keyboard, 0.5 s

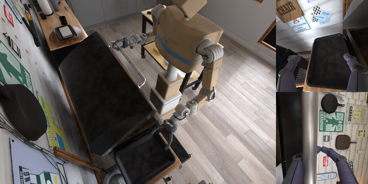R -183 750 973, -77 -16 -61, 14 -99 8, 0, tips 0 -10 146, 0 4 146. L 148 941 294, -58 56 -59, -55 27 79, 121, tips 0 69 146, 0 -69 147. Camera 2056, 1 82 58, 100 -1 0

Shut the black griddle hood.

R> d48 f87 w26 q2 j1 thumb 0 15 -9 index 0 -21 -14 L> a1
